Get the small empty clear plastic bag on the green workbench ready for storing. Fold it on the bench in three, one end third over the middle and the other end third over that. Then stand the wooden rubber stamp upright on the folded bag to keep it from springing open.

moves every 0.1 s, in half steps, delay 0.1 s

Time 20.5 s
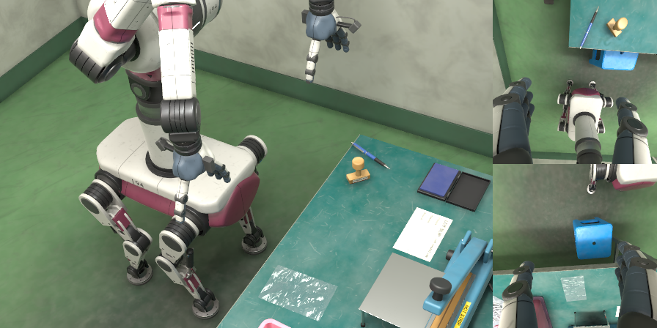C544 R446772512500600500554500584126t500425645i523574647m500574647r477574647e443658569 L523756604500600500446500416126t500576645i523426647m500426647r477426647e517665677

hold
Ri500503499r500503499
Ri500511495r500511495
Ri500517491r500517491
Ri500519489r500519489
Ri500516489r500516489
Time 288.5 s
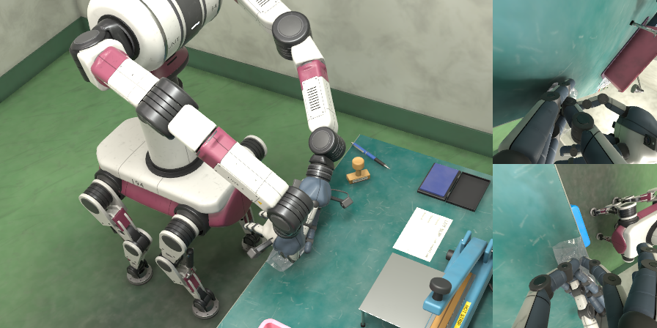C544 R488806495486594532439467572000t500498644i523594636m500515651r477595635e439712515 L500807503466553423524425438000t500484645i523491655m500475658r477491655e505746620

Ri500501500 Lm499551481
Lm499551481
Lm499551481r500499500
Lm499551481
Lm499551481
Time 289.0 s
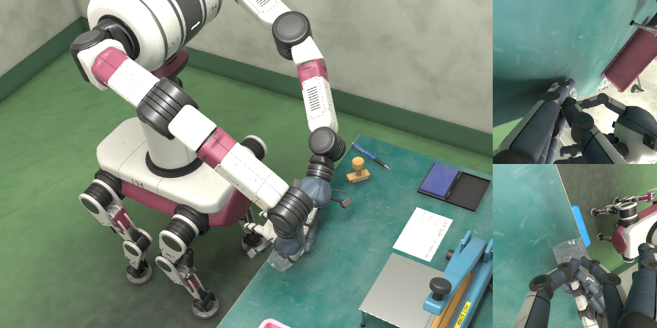C544 R488806495486594532439467572000t500498644i523595635m500514651r477595635e439712515 L500807503466553423524425438000t500484645i523491655m500475658r477491655e505746620

Lm499551481
Lm499551481r500499501
Lm499551481
Lm499551481
Lm499551481r500500499
Lm499551481r500501499
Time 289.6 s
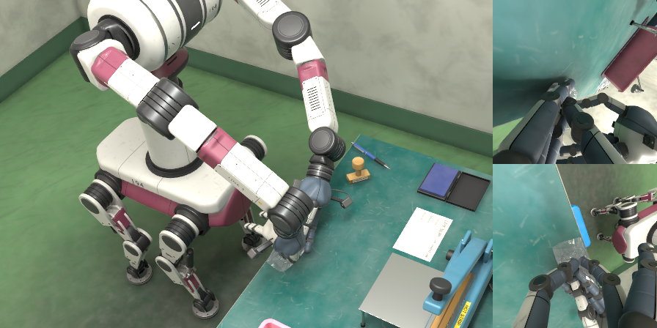C544 R488806495486594532439467572000t500498644i523595635m500513651r477595635e439712515 L499807503466553423524425438000t500484645i523491655m500475658r477490656e505746620

Lm499551481
Lm499551481
Lm499551481
Lm499551481
Lm499551481
Lm499551481
Lm499551481
Lm499551481
Lm499551481r500500501
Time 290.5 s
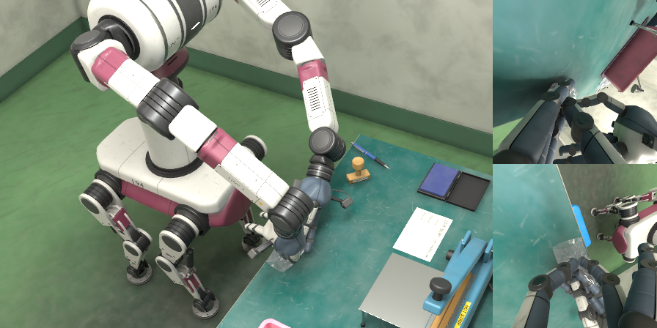C544 R489806495486594531439467572000t500496645i523595635m500512651r477595635e439712515 L500807503466553423524425438000t500484645i523491655m500475658r477491655e505746620

Lm499551481
Lm499551481
Lm499551481
Lm499551481
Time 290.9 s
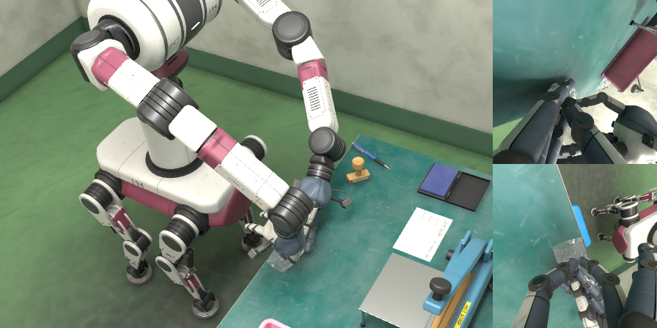C544 R489806495486594531439467572000t500496645i523595635m500512651r477595635e439712515 L500807503466553423524425438000t500484645i523491655m500475658r477491656e505746620

Lm499551481
Lm499551481
Lm499551481
Lm499551481
Lm499551481
Lm499551481
Lm499551481
Lm499551481r500498499
Lm499551481r500498499
Lm499551481r500499499
Lm499551481r500501499
Lm499551481r500501499
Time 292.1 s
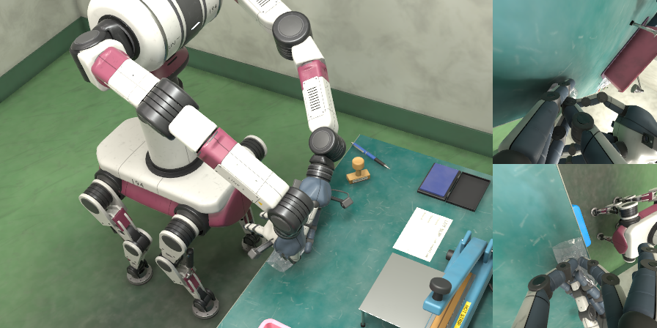C544 R489807495486594531439467572000t500496645i523595635m500512650r477595635e439712515 L500807503466553423524425438000t500484646i523491655m500476657r477495655e505746620

Lm499551481r500500499
Lm499551481r500492501
Lm499551481r500491501
Lm499551481r500490500
Lm499551481r500494500
Lm499542487r500497500
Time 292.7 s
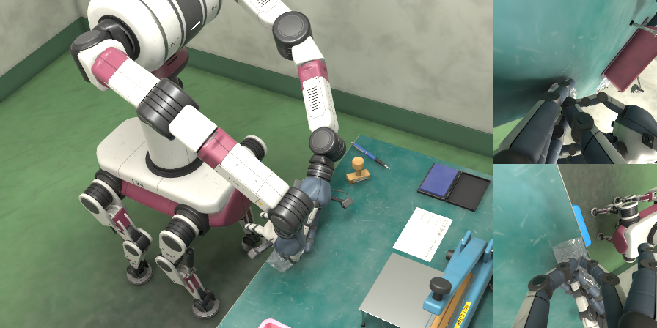C544 R489807495486594531439467572000t500496645i523595635m500512650r477595635e439712515 L500807503466553423524425438000t500484646i523491655m500476657r477493655e505746620

Lm499530493r500497501
Lm499532492
Lm499535491
Lm499537490
Lm499539489
Lm499541488
Lm499543487
Lm499544486
Lm499546485r500501500
R500502498 Lm499548484
R498502500 Lm499549483
R498500500 Lm499550483
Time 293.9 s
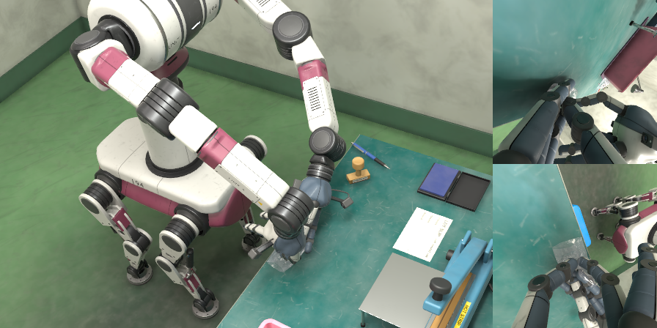C544 R489807495487594531439467572000t500495645i523595635m500511650r477595635e439712515 L500807503466553423524425438000t500483645i523491655m500475657r477490656e505746620

R498500502 Lm499550483
Lm499550482
R500500500 Lm499550483
Lm499550482
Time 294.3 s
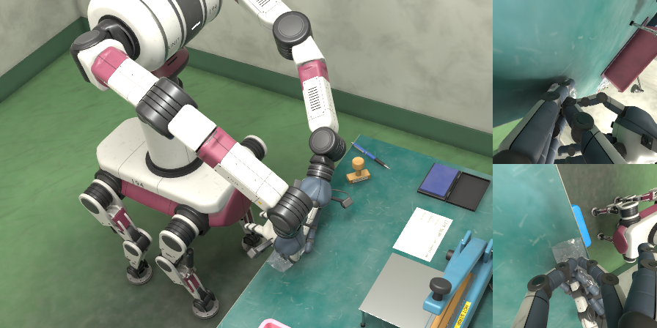C544 R488807495487594531439467572000t500494646i523595635m500510650r477595635e439711515 L500807503466553423524425438000t500484645i523491655m500475658r477491656e505746620

Lm499550482
Lm499550482
Lm499551482
Lm499551481
Lm499551481
Lm499551481
Lm499551481
Lm499551481
Lm499551481
Lm499551481
Lm499551481
Lm499551481
Lm499551481
Lm499551481
Lm499551481
Lm499551481
Lm499551481
Lm499551481
Lm499551481
Lm499551481
Lm499551481
Lm499551481
Lm499551481
Lm499551481
Lm499551481
Lm499551481
Lm499551481
Lm499551481
Lm499551481
Lm499551481
L500500500m499551481
L500498500m499551481
L500496498m499551481
L502494498m499546484
L502492498m500519497
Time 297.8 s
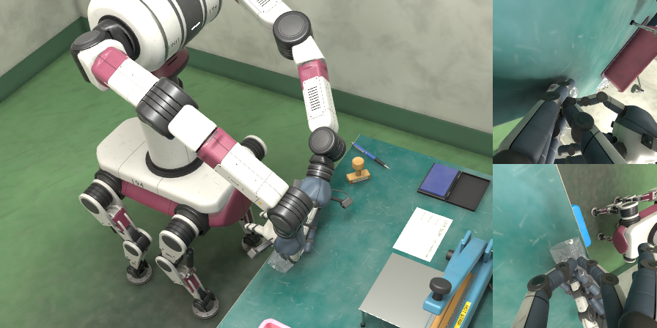C544 R488807495487594531439467572000t500494646i523595635m500510650r477595635e439712515 L499807503466553423524425438000t500484646i523491655m500475658r477491656e505746620

L502494500m500511499
L502494500m500510499
L504496500m500514499
L506496501m500515499
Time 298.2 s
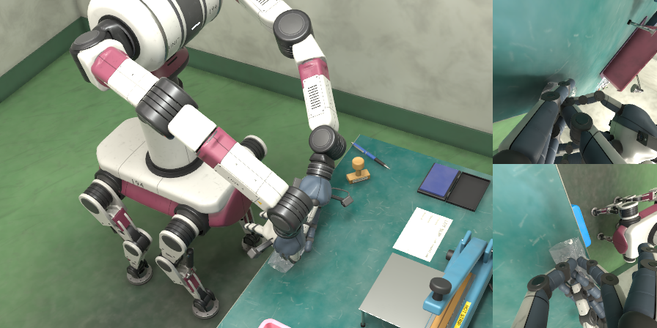C544 R488807495487594531439467572000t500494646i523595635m500510650r477595635e439712515 L500805503466553423523425438000t500480644i523491655m500469658r477491656e506745620

L506498503m500514499
L508498503
L508500505
L508500505m500515499
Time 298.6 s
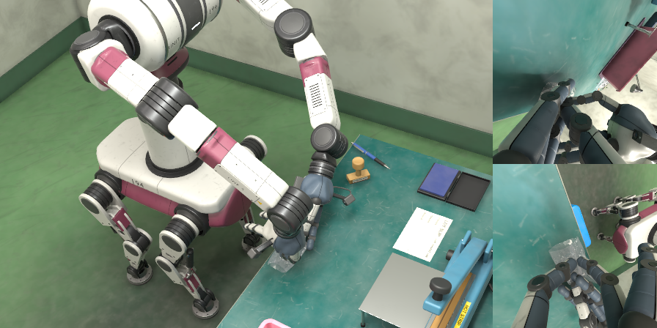C544 R488807495487594531439467572000t500494646i523595635m500510650r477595635e439712515 L501805503466553423524425438000t500479643i523491655m500467658r477491656e506744620

L508500505
L508500503
L508500503
L508500505
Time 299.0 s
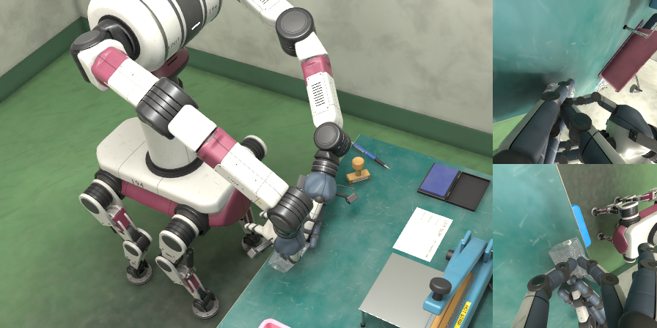C544 R488807495487594531439467572000t500494646i523595635m500510650r477595635e439712515 L503805504466553423524425438000t500478643i523491655m500467658r477491656e507744621

L508500505
L508500503
L508500503
L506500503m500518499
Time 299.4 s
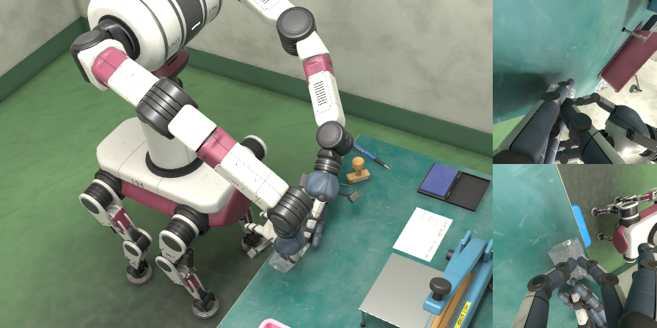C544 R488807495487594531439467572000t500494646i523595635m500510650r477595635e439712515 L504804505466553423524425438000t500478643i523491655m500467658r477491656e508744622

L504500502m500521498
Lm500520498
Lm500518499
Lm500516499
Lm500516499
Lm500515499
hold
Lm500515499
Lm500516499
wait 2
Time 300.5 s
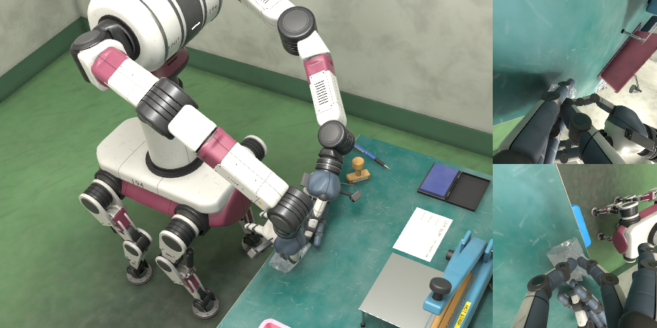C544 R488807495487594531439467572000t500494646i523595635m500510650r477595635e439712515 L505804505466553423524425438000t500478642i523491655m500467658r477491656e508744622

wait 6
L502496500500498500500
L502492498500496500500
L498488496500494500500
L495488492500492500500
L491490485500490500500
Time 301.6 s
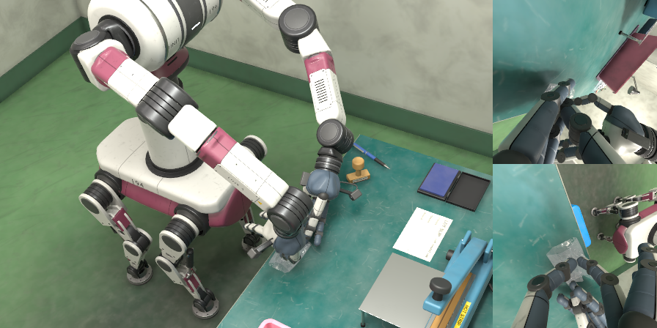C544 R488807495487594531439467572000t500494646i523595635m500510650r477595635e439712515 L505803505468553422525425439000t500478642i523491655m500467658r477491656e510742623

L490494481500490500500
L489500483500492500500t500488491m500515500
L491504487500494500500t500489491
L493510493m500515500
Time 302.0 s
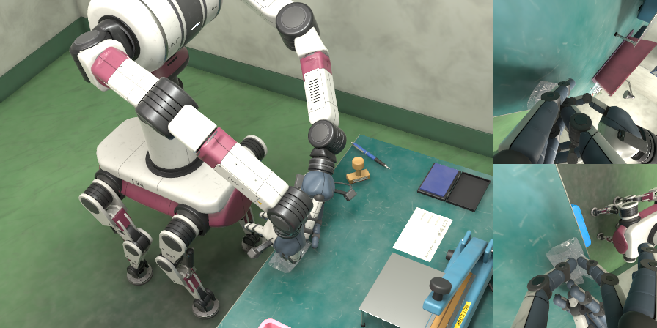C544 R488807495487594531439467572000t500494646i523595635m500510650r477595635e439712515 L504802501473553420529425441000t500478642i523491655m500466658r477491656e508740621

L494514497t500488489m500513500
L498512500t500487488m500510500
L498508500m500522498
Lt500480484m500525498
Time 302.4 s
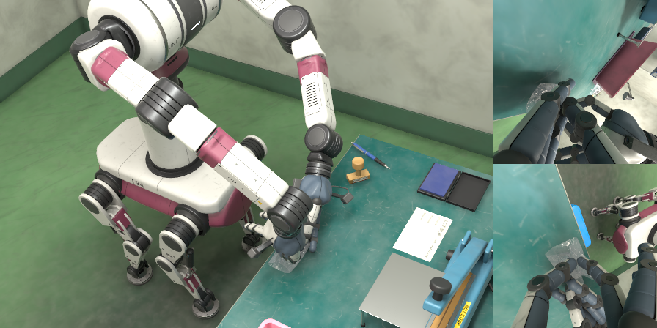C544 R488807495487594531439467572000t500494646i523595635m500510650r477595635e439712515 L502804500474553419530425441000t500480643i523491655m500468658r477491656e506742620

Lt500480485m500528497
L500500500t500482487m500530496
Lt500482488m500523498
Lt500482487m500520498
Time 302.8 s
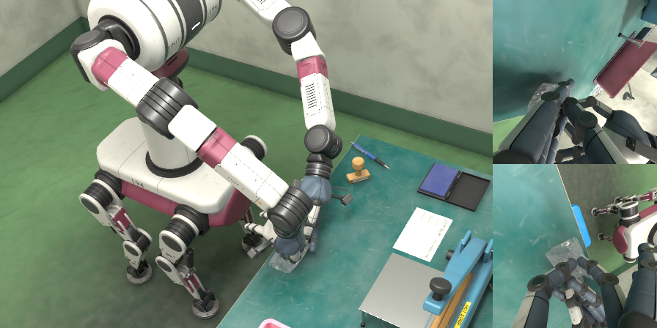C544 R488807495487594531439467572000t500494646i523595635m500510650r477595635e439712515 L502804500474553419530425441000t500481644i523491655m500470658r477491656e506742620

Lt500482488
Lt500482488m500516499
L500502500m500521498
L500506500m500516499
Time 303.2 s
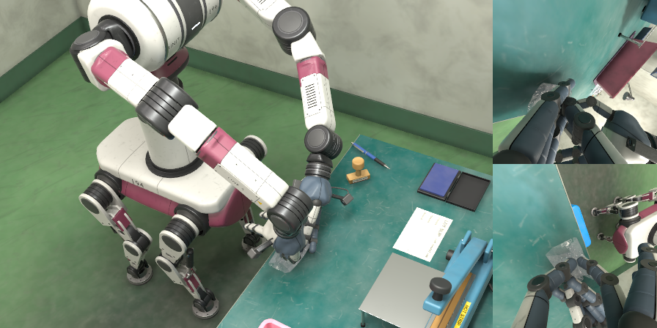C544 R488807495487594531439467572000t500494646i523595635m500510650r477595635e439712515 L502804500474553419530425441000t500482644i523491655m500469658r477491656e506742620

L498506500t500484489m500522498
L498506500m500519498
L498508500t500484490m500527496
L498510502m500525497
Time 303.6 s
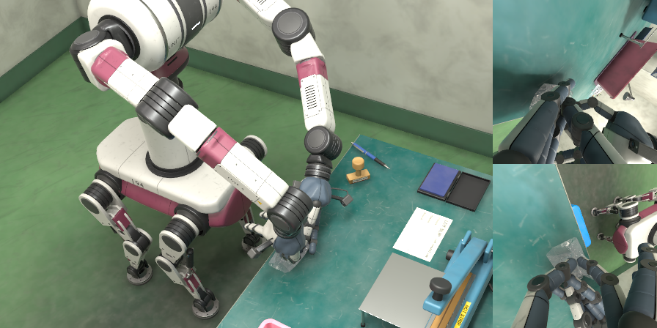C544 R488807495487594531439467572000t500494646i523595635m500510650r477595635e439712515 L502805500474553419530425441000t500481644i523491655m500469658r477491656e506743619

L498510502m500528495
Lm500530494
Lm500532493
L500508498m500532492
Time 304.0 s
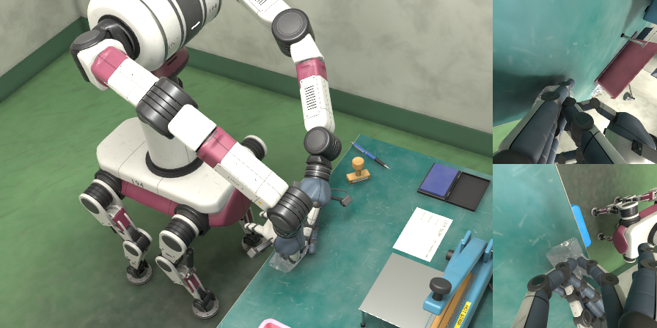C544 R488807495487594531439467572000t500494646i523595635m500510650r477595635e439712515 L502806501474553419530425441000t500483645i523491655m500472658r477491656e505744620

hold
Lm500535491
Lm500537491
Lm500539490
Rm500487495 Lm500541489
Rt500496500i500502499m500496497r500502499 Lm500542489
Rt500482500i500505496m500511497r500505496 Lm500544488
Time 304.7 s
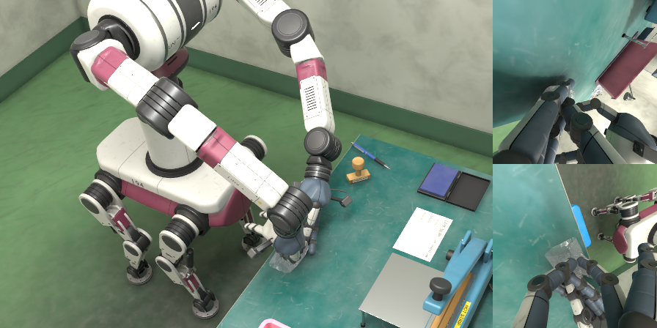C544 R488807495487594531439467572000t500494646i523595635m500510650r477595635e439712515 L502807501474553420530425441000t500481644i523491655m500473657r477491656e505744620

Rt500473500i500507494m500522497r500506495 Lm500546487
Rt500476499m500523498r500505496 Lm500548486
Rt500484499i500504496m500515499 Lm500549484
R500500500i500504496 Lm500551483
